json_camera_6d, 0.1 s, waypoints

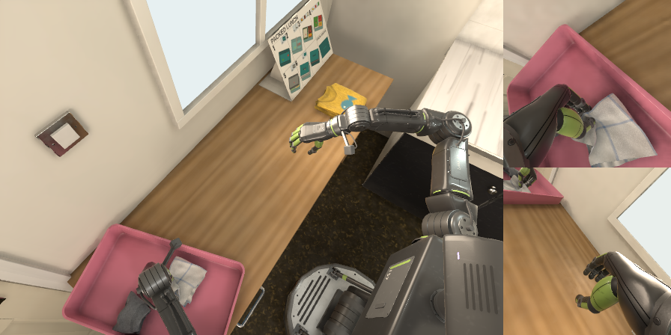R 181 -61 974, -16 47 87, -98 -18 -9, 41, tips 15 19 125, 21 75 125, 4 75 125, -13 75 122, -28 77 109. L -268 356 885, 28 56 78, 87 19 -45, 0, tips 17 -38 123, 22 -51 126, 5 -48 125, -13 -50 122, -29 -52 109. Base. Camera 980, -1 -49 -87
{"right": {"position": [0.181, -0.061, 0.974], "rotation": [-0.113, 0.866, -0.487, -0.980, -0.178, -0.089], "gripper": 0.041, "thumb": [0.015, 0.019, 0.125], "index": [0.021, 0.075, 0.125], "middle": [0.004, 0.075, 0.125], "ring": [-0.013, 0.075, 0.122], "little": [-0.028, 0.077, 0.109]}, "left": {"position": [-0.268, 0.356, 0.885], "rotation": [0.402, -0.806, 0.434, 0.871, 0.190, -0.453], "gripper": 0.000, "thumb": [0.017, -0.038, 0.123], "index": [0.022, -0.051, 0.126], "middle": [0.005, -0.048, 0.125], "ring": [-0.013, -0.050, 0.122], "little": [-0.029, -0.052, 0.109]}, "base": [0.000, 0.000, 0.000]}

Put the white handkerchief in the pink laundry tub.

{"right": {"position": [0.181, -0.061, 0.974], "rotation": [-0.112, 0.865, -0.489, -0.979, -0.181, -0.096], "gripper": 0.041, "thumb": [0.015, 0.019, 0.125], "index": [0.021, 0.075, 0.125], "middle": [0.004, 0.075, 0.125], "ring": [-0.013, 0.075, 0.122], "little": [-0.027, 0.078, 0.109]}, "left": {"position": [-0.275, 0.355, 0.888], "rotation": [0.395, -0.810, 0.433, 0.884, 0.207, -0.419], "gripper": 0.036, "thumb": [0.015, -0.019, 0.124], "index": [0.021, -0.072, 0.126], "middle": [0.004, -0.071, 0.125], "ring": [-0.013, -0.073, 0.122], "little": [-0.028, -0.071, 0.110]}, "base": [0.000, 0.000, 0.000]}
